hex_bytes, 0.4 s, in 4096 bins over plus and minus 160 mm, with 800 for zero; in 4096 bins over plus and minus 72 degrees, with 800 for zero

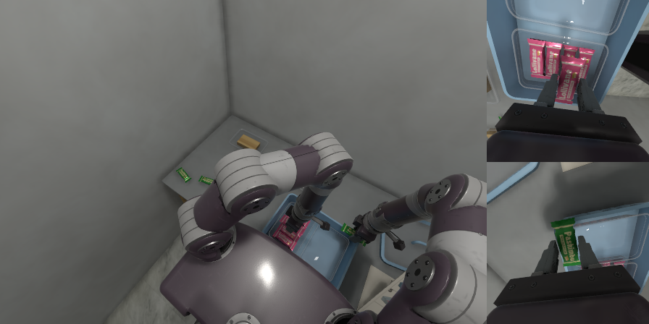R 437 807 205, 0 100 0, -63 0 -78, 39. L 199 818 244, -3 100 0, -64 -2 -77, 39. Base. Camera 938, 0 83 56, 100 0 0

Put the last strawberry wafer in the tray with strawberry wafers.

7F97FC8018008008009B283780389882880D7E69A1800800800
